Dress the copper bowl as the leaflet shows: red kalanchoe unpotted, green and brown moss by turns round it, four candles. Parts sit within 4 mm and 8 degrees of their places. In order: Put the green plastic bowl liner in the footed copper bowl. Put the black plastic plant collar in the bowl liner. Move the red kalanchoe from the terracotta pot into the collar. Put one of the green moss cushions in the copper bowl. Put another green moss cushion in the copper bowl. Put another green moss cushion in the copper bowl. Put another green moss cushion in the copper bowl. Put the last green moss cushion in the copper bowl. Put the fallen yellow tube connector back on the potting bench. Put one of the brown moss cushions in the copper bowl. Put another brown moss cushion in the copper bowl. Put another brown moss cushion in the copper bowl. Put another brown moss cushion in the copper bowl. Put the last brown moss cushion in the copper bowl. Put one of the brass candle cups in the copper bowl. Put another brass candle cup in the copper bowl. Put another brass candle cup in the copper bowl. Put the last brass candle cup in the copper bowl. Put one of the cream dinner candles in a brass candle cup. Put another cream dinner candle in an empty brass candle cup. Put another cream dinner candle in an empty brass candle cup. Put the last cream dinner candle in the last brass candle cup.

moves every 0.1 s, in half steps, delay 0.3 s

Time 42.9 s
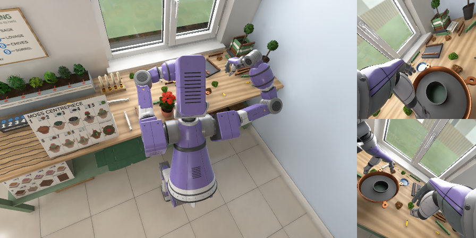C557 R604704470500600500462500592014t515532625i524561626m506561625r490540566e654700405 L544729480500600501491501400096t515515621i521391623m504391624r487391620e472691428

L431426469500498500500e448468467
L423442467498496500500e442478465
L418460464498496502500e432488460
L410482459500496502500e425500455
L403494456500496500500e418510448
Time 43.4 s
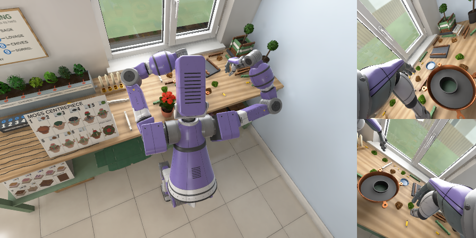C557 R604704470500600500462500592014t515532625i524561626m506561625r490540566e654701405 L526707472500600501493501400096t515515621i521391623m504391624r487391620e458680420

L399500455498496500500
L399500455498494500500
L399502455
L401500456498496502500
L403500456498494502500e441520422
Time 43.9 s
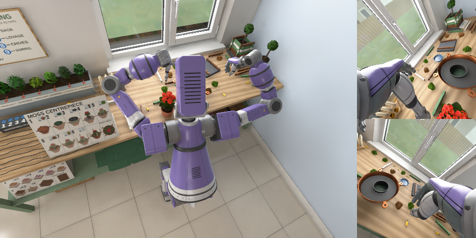C557 R604704470500600500462500592014t515532625i524561626m506561625r490540566e654701405 L501703460500600501497501400096t515515621i521391623m504391624r487391620e438681407

L399500455e446520415
L399500455500496500500
L399500455500496500500
L401500456498494500500
L403500456
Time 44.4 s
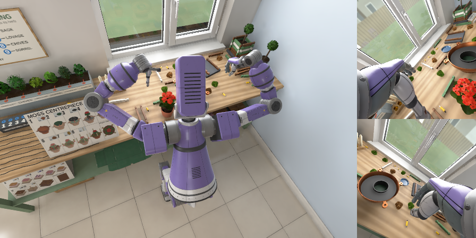C557 R604704470500600500462500592014t515532625i524561626m506561625r490540566e654701405 L474703448500600501501501400096t515515621i521391623m504391624r487391620e420688386

L401500456500496502500
L399500455500494502500
L401500456
L404500458498496500500
L420500464500496500500
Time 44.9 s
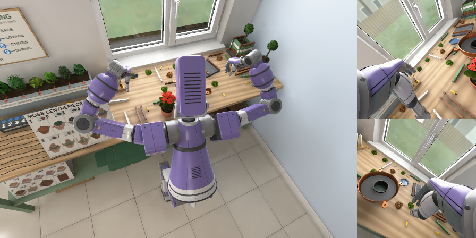C557 R604704470500600500462500592014t515532625i524561626m506561625r490540566e654701405 L446704435500600501506501400096t515515621i521391623m504391624r487391620e411697362

L443500475500496502500
L469498486
L491500495
L498500500
hold
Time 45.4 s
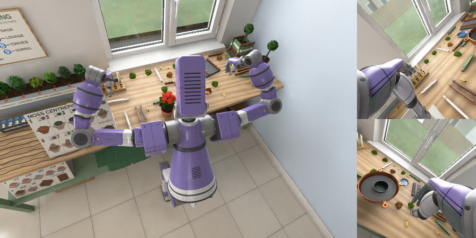C557 R604704470500600500462500592014t515532625i524561626m506561625r490540566e654701405 L425704426500600501509501400096t515515621i521391623m504391624r487391620e410702346

hold
B495504499
B486510496
B476518493
B468524491
B462529489
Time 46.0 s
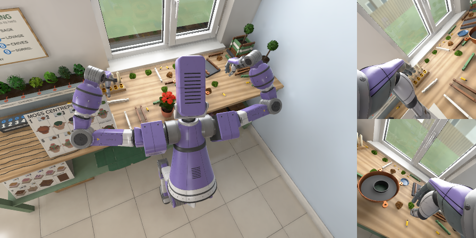C557 R604704469500600500462500593014t515532625i524561626m506561625r490540566e654701404 L425704425499600500509500400096t515515621i521391623m504391624r487391620e410702345

B458532488
B455534488
B457533488
B459531488
B464527490
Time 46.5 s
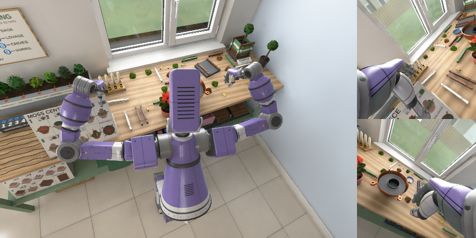C557 R599704444500600500466500594014t515532625i524561626m506561625r490540566e647701380 L418703406499600500505500400096t515515621i521391623m504391624r487391620e401702329

B471521492
B479515494
B489508497
hold
hold
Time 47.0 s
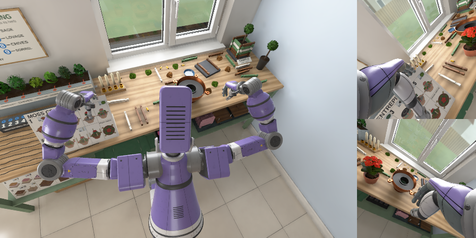C557 R592703418500600500469500595014t515532625i524561626m506561625r490540566e638701352 L410703388500600501502501400096t515515621i521391623m504391624r487391620e390702311

hold
hold
hold
hold
hold
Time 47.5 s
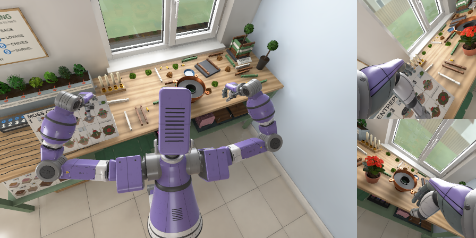C557 R592704417500600500470500595014t515532625i524561626m506561625r490540566e636701348 L410703387499600500501500400096t515515621i521391623m504391624r487391620e389702309

R479500523502504508500t500498500i500502500m500503501
R456500546503508518500t500492500i500508500m500508501
R440500562503510524500t500488500i500512500m500512500
R435502566503512528500
R438502560503514530500
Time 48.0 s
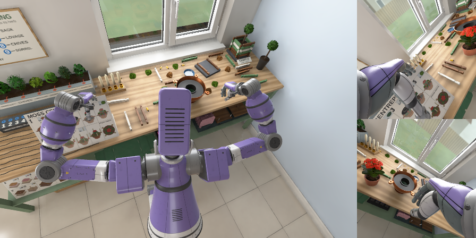C557 R589704420496600501472498596016t515531625i524562626m506562625r490540566e636701349 L410703387499600500501501400096t515515621i521391623m504391624r487391620e389702309

R442502548503514530500
R445502534503514532500
R447502522503516532500
R451502514503516532500
R451502512503514534500
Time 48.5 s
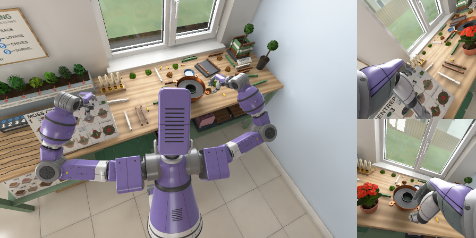C557 R571704435470595504484491598038t515520625i524574626m506573625r490540566e632699359 L410703387499600500501500400096t515515621i521391623m504391624r487391620e389702308

R451502512503514534500
R453502512503516532500
R452504510503516532500e500500498
R450504510501516534500e500500502
R452504510501514534500
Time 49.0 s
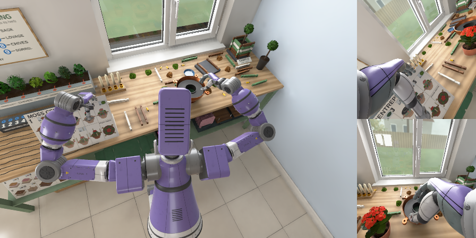C557 R556704440444582512502487599039t515520625i524574626m506573625r490540566e631701361 L410703387499600500501500400096t515515621i521391623m504391624r487391620e389702308

R454510510501514532500
R460526504501514528500
R468542497501512524500
R476564487501510522500
R483582481501508518500
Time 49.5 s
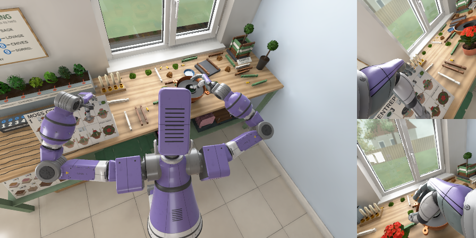C557 R542705443424561522520490597039t515520625i524574626m506573625r490540566e630702363 L410703387499600500501500400096t515515621i521391623m504391624r487391620e389702308

R489596478499506516500
R493598476499506516500
R491604474499506514500
R491602476499506514500
R491600476499506514500e496534500
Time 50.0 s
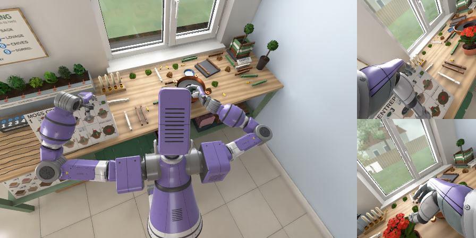C557 R537725439417547528529494596039t515520625i524574626m506573625r490540566e632709360 L410703387499600500501500400096t515515621i521391623m504391624r487391620e389702308

R493600476499506514500
R495582480500506512500
R495560484500504508500
R496532492
hold
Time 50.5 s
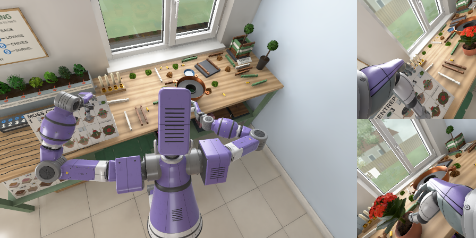C557 R535752432413536533535499594039t515520625i524574626m506573625r490540566e632719358 L410703387499600500501500400096t515515621i521391623m504391624r487391620e389702308

hold
hold
hold
R469508515e481530523
R437516530e456562546
R415520537e438580556
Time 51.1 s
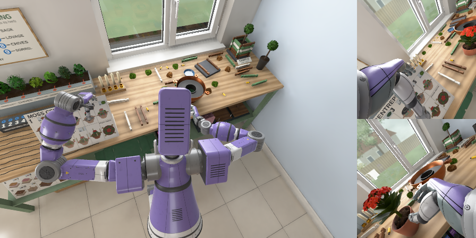C557 R534758430412534534536500593039t515520625i524574626m506573625r490540566e631724359 L410703387499600500501500400096t515515621i521391623m504391624r487391620e389702308

R408518538e426582553
R419514533e428570541
R437508526
R465504513
hold
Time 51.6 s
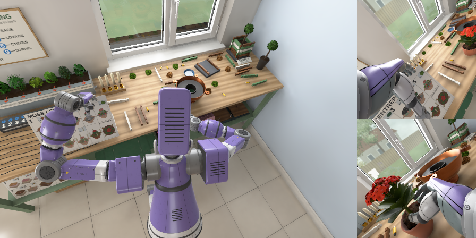C557 R515762439412534533536500593039t515520625i524574626m506573625r490540566e619739369 L410703387499600500501500400096t515515621i521391623m504391624r487391620e389702309

R500500500
hold
Rt500505500i500497500m500498500
Rt500508500i500494500m500495500
hold
Rt500506500i500494500m500495500
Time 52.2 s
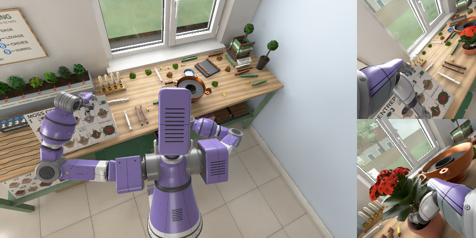C557 R509763441412534534536500593039t515520625i524574626m506573625r490540566e611745374 L410703387499600500501500400096t515515621i521391623m504391624r487391620e389702308

Rt500505500i500494500m500495500
Rt500505500i500494500
Rt500505500i500494500m500495500
Rt500505500i500494500m500495500
Rt500505500i500494500m500495500
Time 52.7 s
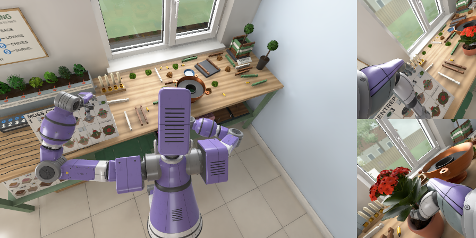C557 R509763441412534534536500593020t515530625i524564626m506566625r490540566e611745374 L410703387499600500501500400096t515515621i521391623m504391624r487391620e389702308

Rt500501499i499499499m500495500
Rm500495500
Rm500495500
Ri500501500m500495500
Rt500505499i500499500m500499499
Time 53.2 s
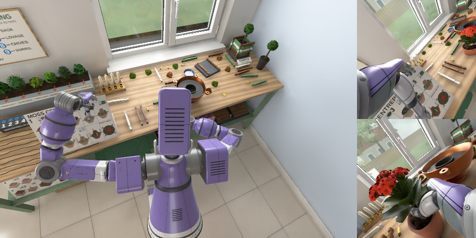C557 R509763441412534534536500593010t516533625i524559625m506559625r490540566e611745374 L410703387499600500501500400096t515515621i521391623m504391624r487391620e389702308

Rt500510498i500497500m500498498r500500498
Rt501514496i499495499m500497497r500500497
Rt501511496m500495497
Rt500507498i500498499m500495498r500500497
Rr500500497
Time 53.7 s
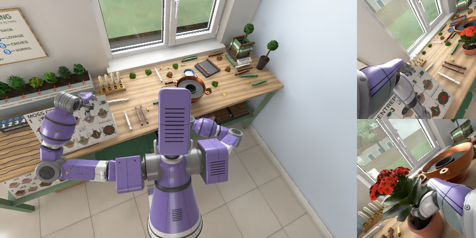C557 R509763441412534534536500593008t515535624i523558625m506557625r490540565e611745374 L410703387499600500501500400096t515515621i521391623m504391624r487391620e389702308

hold
Rm499495498r500500497
R500494500
R500472500
R500448500t501507498r500501498
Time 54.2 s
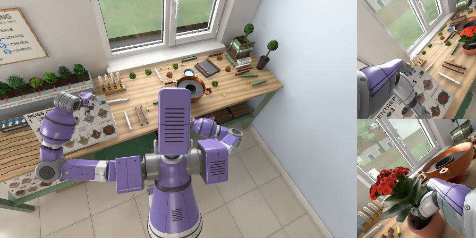C557 R509763441412534534536500593007t515535624i523557624m507557625r490540561e611746374 L410703387499600500501500400096t515515621i521391623m504391624r487391620e389702308

R502436500
R502436500498500500500t501509497i500499500m500494497e507464516
R502436502t501510497i500498500m500493497r500501499e505462518
R504434504t501511497e505464516
R510432508500502500500r500501499e506464512
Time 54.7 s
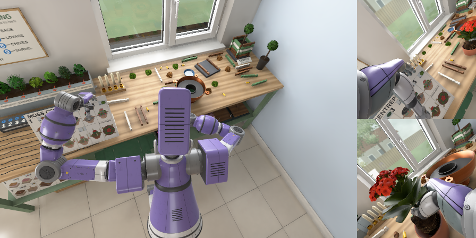C557 R509752441412534534536500593007t515535624i523556624m506557625r490541557e611742375 L410703387499600500501500400096t515515621i521391623m504391624r487391620e389702308

R513422515e508458512
R521414521500504500500e508452512
R529410527500506500500e512452508
R539418536500506500500e512452502
R546434544500508500500e516460497
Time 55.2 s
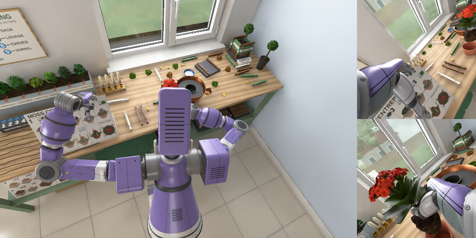C557 R511733444413535535537501593006t515536624i523556625m507557625r490543556e613731380 L410703387499600500501500400096t515515621i521391623m504391624r487391620e389702308

R556452552502510500500e514470493
R562474558502512500500e516480489
R570488565500512500500
R573498569500512500500
R573504569500512500500
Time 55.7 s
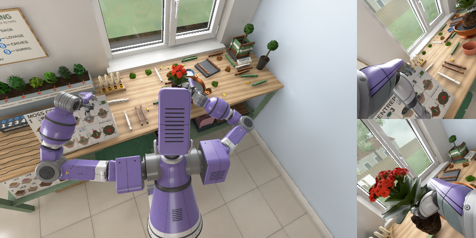C557 R524715456416534542544500590006t515536624i523556625m507557625r490543556e616720380 L410703387499600500501500400096t515515621i521391623m504391624r487391620e389702308

R569516567500514500500
R566536563500514500500
R554554552500510500500
R544556542502508500500e498516498
R531544527502506500500
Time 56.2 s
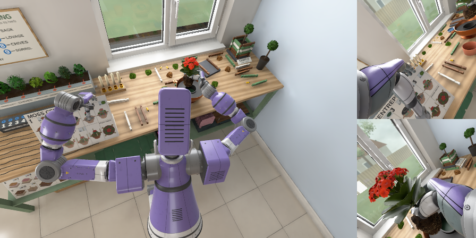C557 R543717475421534551554501584006t515536624i523556625m507557625r490543556e619719378 L410703387499600500501500400096t515515621i521391623m504391624r487391620e389702308

R518526513500504500500
hold
hold
hold
R496528502t502511496
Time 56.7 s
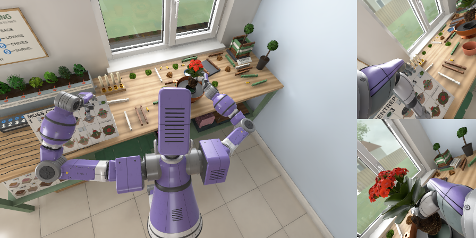C557 R552728483424534555559500581006t515536624i523556625m507557625r490543556e619722377 L410703387499600500501500400096t515515621i521391623m504391624r487391620e389702308

R492556502
R494564502
R496556502
R498550500
R500548498e496518498
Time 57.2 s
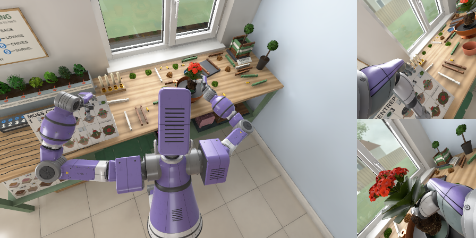C557 R551736483424534555559500581006t516536624i523556625m507557625r490543556e618726377 L410703387499600500501500400096t515515621i521391623m504391624r487391620e389702308

R500542500
R500530500
R500522500
R502516500
R500510500
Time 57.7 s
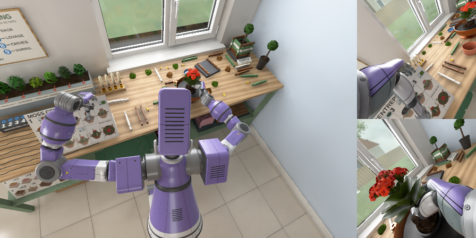C557 R551749484424534555559500581006t516536624i523556625m507557625r490543556e616732376 L410703387499600500501500400096t515515621i521391623m504391624r487391620e389702309

hold
hold
Rt501508498m499495498
Rt500503499i500499499m500498499
Rt500499500i500501500m500501500
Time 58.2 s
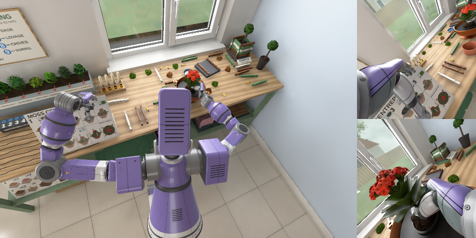C557 R551752484424534555559500581006t516536624i523556625m507557625r490543556e615735376 L410703387499600500501500400096t515515621i521391623m504391624r487391620e389702309

Rt500499500i500502500
Rt500498500i500503501m500502500
Rt500498500i500503500m500503500
R500500500t500494500i500506500m500507500r500499501
Rt499489500i500512500m500511500r500499505
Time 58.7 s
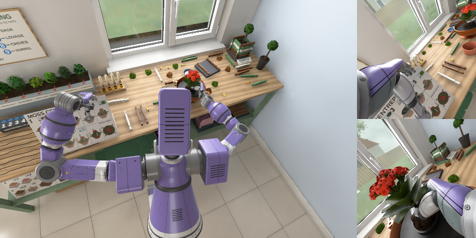C557 R551752484424534555559500581008t516534624i523557625m507558625r490543556e615735376 L410703387499600500501500400096t515515621i521391623m504391624r487391620e389702309

Rt499490500m500510500
Rt499493500r500499506
Ri500503500r500499505
Rr500499504
hold
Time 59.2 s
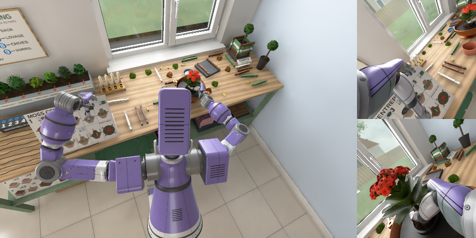C557 R551752484424534555559500581031t515524624i523570625m507570625r490541561e615735376 L410703387499600500501500400096t515515621i521391623m504391624r487391620e389702309

Rr500500501
Rr500500501
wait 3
R502500498
R517498487
R535496473
R545492466
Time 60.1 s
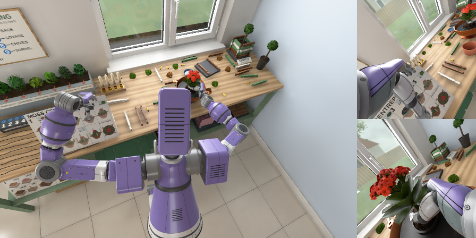C557 R551752484424534555559500581035t515522624i523571625m507571625r490540566e615735376 L410703387499600500501500400096t515515621i521391623m504391624r487391620e389702309

R549490464
R556486460
R562482456
R554486460
R539488470
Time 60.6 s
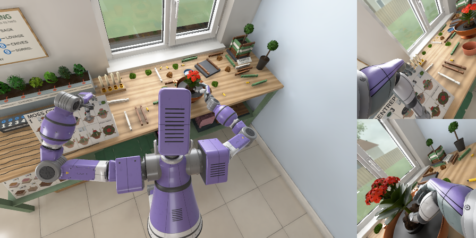C557 R561750476424534556559500581035t515522624i523571625m507571625r490540566e623731368 L410703387499600500501500400096t515515621i521391623m504391624r487391620e389702309

R521494485
hold
hold
hold
hold
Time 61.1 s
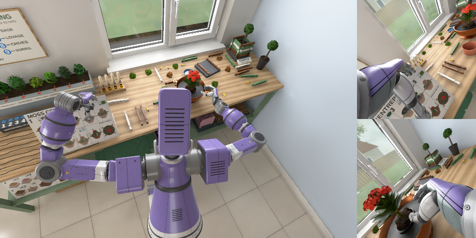C557 R572747468424534555559500581035t515522624i523571625m507571625r490540566e631724358 L410703387499600500501500400096t515515621i521391623m504391624r487391620e389702308

Rt500499500i500502501m499499500
Rt500492501i499510502m499492496
Rt500480502i496521502m498476477
Rt500473500i495525500m499475462
Rt500474497i495522497m498484461
Rt500484497i496515496m500494475
Rm501498490
Ri497505498m501499494
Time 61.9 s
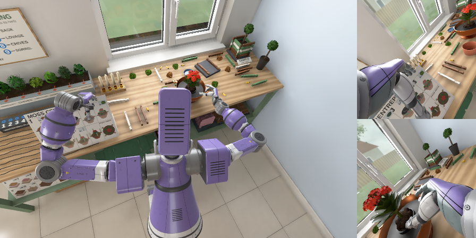C557 R572747468424534555559500581056t515499626i521595627m504546595r490540566e631724358 L410703387499600500501500400096t515515621i521391623m504391624r487391620e389702309

Rm501500495
R494494490498498496500t500509501i498495500
R485484471496494488500t500511502i499489501
R478474453493488480500t500512501i500489500
R470468439491486474500t500512500
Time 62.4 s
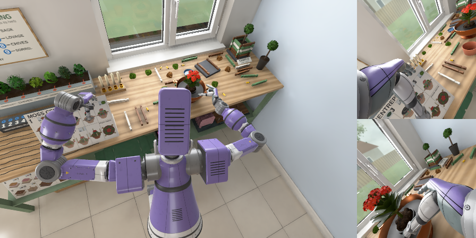C557 R572747468424535555559500581070t515488623i515603625m506544575r490540566e631724358 L410703387499600500501500400096t515515621i521391623m504391624r487391620e389702309

R467464433489484470500t500510500i500493499
R467464433487482469500t500511500i500490500
R465464433487482471500t500502500i500496500
R463464432489482472500t500506500i500493500m500500498r500500498
R468468439491484474500t500501500i500497500m500500501r499500500
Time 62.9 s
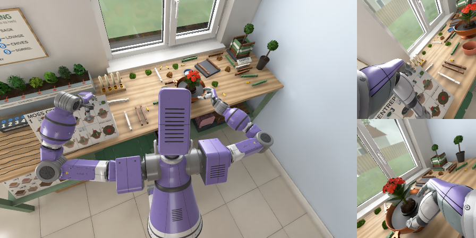C557 R565739453428554544549494587044t515507625i515587625m506544574r490540566e635715353 L410703387499600500501500400096t515515621i521391623m504391624r487391620e389702309

R474474451491488478500t500503500m500500501r500500501
R483484469495492486500t500500499i500498500m500500501r500500501
R492492488t500505499i500494499m500500499r500500499
Rt500499500i499500500m500500499r500500499
Rt500501500i500502500m499500500r500500501
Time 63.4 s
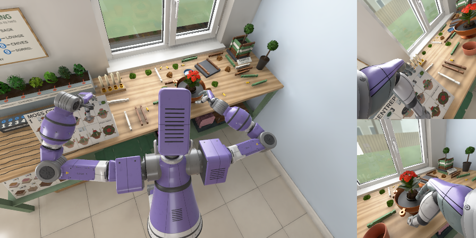C557 R557732437439573529536492593035t515512625i515580625m506544575r490540566e636711351 L410703387499600500501500400096t515515621i521391623m504391624r487391620e389702309

Rm500500501r500500501
hold
hold
B504497498
B512493495
R502502504498500500500 B521488491
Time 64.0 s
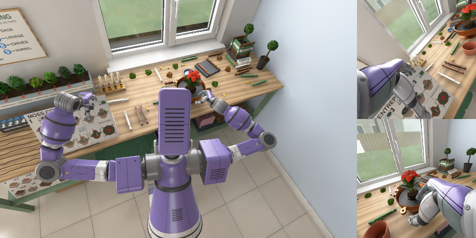C557 R557731436439574528534492594033t515514624i515580625m506544575r490540566e636711351 L410703387499600500501500400096t515515621i521391623m504391624r487391620e389702309

R502504506 B530482487
B537477483
B543473480
B549470477
B553467476
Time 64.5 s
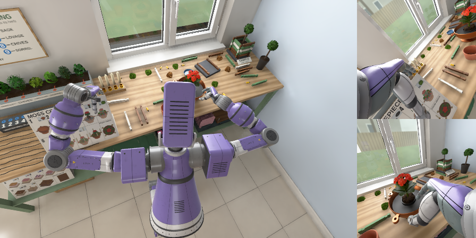C557 R565731445440574530537493592033t515514624i515580625m506544575r490540566e640711357 L417703401500600501498501400096t515515621i521391623m504391624r487391620e393702321

B555466475
B558464474
B558464473
B557464474
B554466475
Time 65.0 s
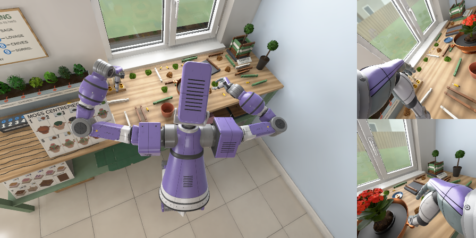C557 R592731470443574535545493589033t515514624i515580625m506544575r490540566e658711375 L440703440499600501489500401096t515515621i521391623m504391624r487391620e408702360

B548470478
B544473479
B538477482
B530482486
B523486490
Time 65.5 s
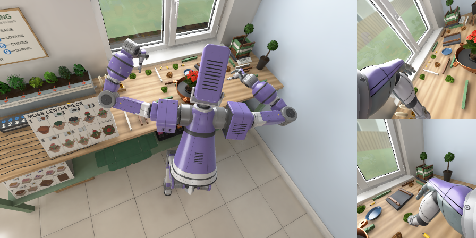C557 R622731494447574540553493584033t515514624i515580625m506544575r490540566e679711394 L468703478499600500480500402096t515515621i521391623m504391624r487391620e429702402

B515491493
hold
hold
hold
hold
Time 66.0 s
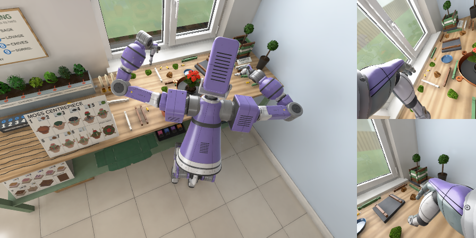C557 R637732504448574542557493582033t515514624i515580625m506544575r490540566e691711402 L482704495499600500476500403096t515515621i521391623m504391624r487391620e441702423

hold
hold
hold
hold
hold
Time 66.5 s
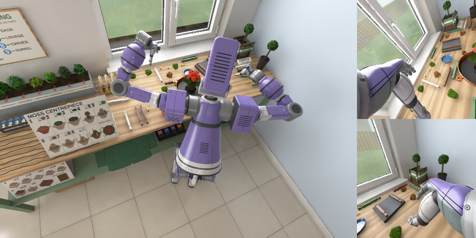C557 R636731504448574542557493582033t515514624i515580625m506544575r490540566e691711402 L481703494499600501476500403096t515515621i521391623m504391624r487391620e441702423

R488522509494496493500
R475544518488490484500
R466560524485486479500
R464566524485486477500
R461572525482484475500
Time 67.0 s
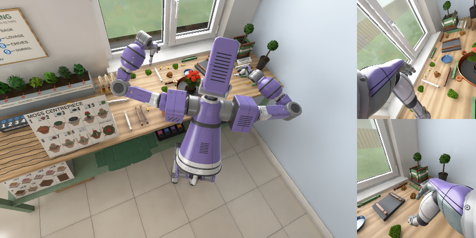C557 R634735505450577539555493583033t515514624i515580625m506544575r490540566e690712404 L481703494499600501476500403096t515515621i521391623m504391624r487391620e441702423

R461572527482484473500
R461570527482486475500
R461568525483486477500e466524567
R468556521487488480500
R477540515490490484500
